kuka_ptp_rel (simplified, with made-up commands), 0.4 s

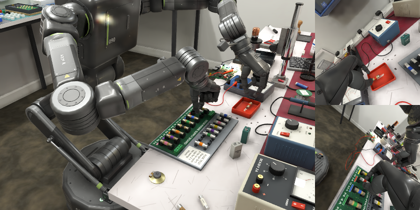R joints 75 40 -67 105 89 -67 -27, 464 -67 39, 0 0 -100, 9 100 0, 0, tips 15 36 124, 16 57 125, 7 44 67, -10 41 60, -21 40 54. L joints 101 31 -97 98 56 -67 69, 591 80 63, 0 1 -100, -99 12 0, 6, tips 15 -32 125, 16 -62 126, 7 -43 74, -10 -40 66, -22 -39 59. Torso joints 178. Base. Camera 725 -779 516, -43 73 -53, 87 50 -1

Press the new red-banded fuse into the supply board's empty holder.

R: PTP_REL {A1 -0.74, A2 -0.01, A3 -0.22, A4 -0.54, A5 0.04, A6 0.33, A7 -1.32}
L: PTP_REL {A1 -0.01, A2 -0.02, A3 0.00, A4 -0.08, A5 0.02, A6 0.03, A7 -0.05}
